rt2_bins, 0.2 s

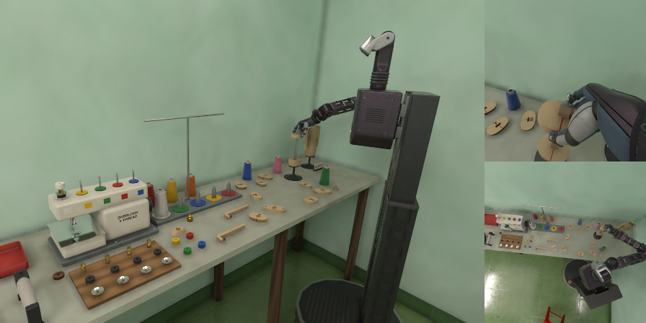R 409 -343 265, 27 41 -87, 85 -53 2, 34, tips 13 11 105, 13 78 106, 5 38 52, -9 36 47, -18 35 43. Base. Camera 91 1348 625, 34 -89 -30, -93 -37 5

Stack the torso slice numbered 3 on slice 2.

0 128 128 96 128 128 128 195 128 128 128 128 128 128 128 128 128 128 128 128 128 128 128 128 128 128
